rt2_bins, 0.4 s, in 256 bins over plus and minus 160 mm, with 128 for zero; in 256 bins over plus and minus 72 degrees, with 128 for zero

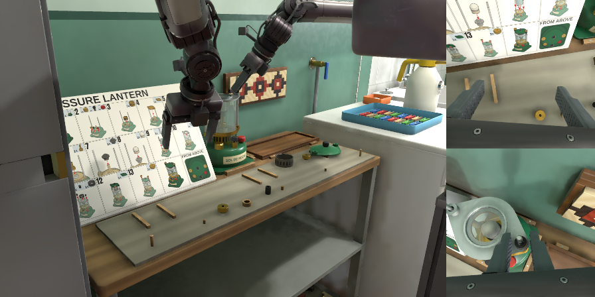R 584 -28 243, 52 27 -81, 47 -88 0, 23. L 402 293 180, 43 -11 -90, -25 -97 0, 94. Base. Camera -243 740 433, 72 -61 -33, -65 -76 0

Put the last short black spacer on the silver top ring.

0 125 126 133 128 128 128 199 100 64 90 127 121 137 185 128 128 128
